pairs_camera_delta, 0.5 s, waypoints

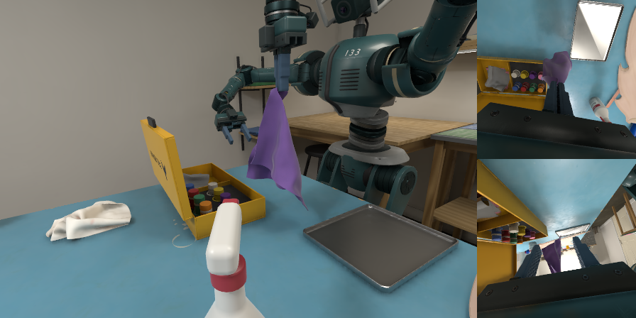R 5 -72 885, 37 74 -55, 91 -17 38, 60. L 94 -158 532, 5 96 28, 33 25 -91, 2. Base. Camera 338, -6 -96 -29

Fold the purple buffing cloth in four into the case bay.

R: position x=+0 y=+0 z=+1 | L: position x=+32 y=-35 z=+32 rotation rx=+0.4 ry=+6.3 rz=+1.6 grip=+2 | base forward=+0 left=+0 turn_left=+0.0
